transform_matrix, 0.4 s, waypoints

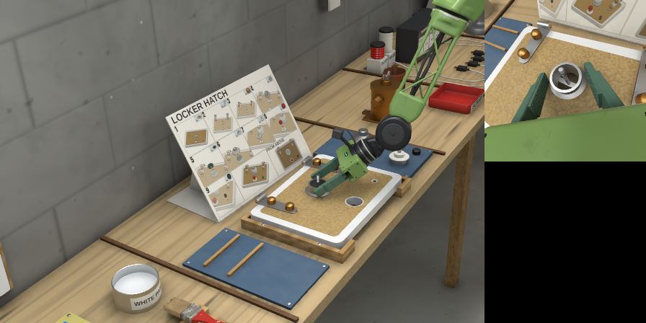R 1056 80 59, 78 -21 -59, -26 -97 0, 65. Base. Camera 1587 1500 979, -20 -85 -48, -96 27 -7
matrix: 0.566 -0.260 0.782 1.056 -0.151 -0.966 -0.212 0.080 0.810 0.002 -0.586 0.059; gripper: 0.065
base: 0.000 0.000 0.000

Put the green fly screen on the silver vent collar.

matrix: 0.566 -0.260 0.782 1.056 -0.151 -0.966 -0.212 0.080 0.811 0.002 -0.586 0.071; gripper: 0.069
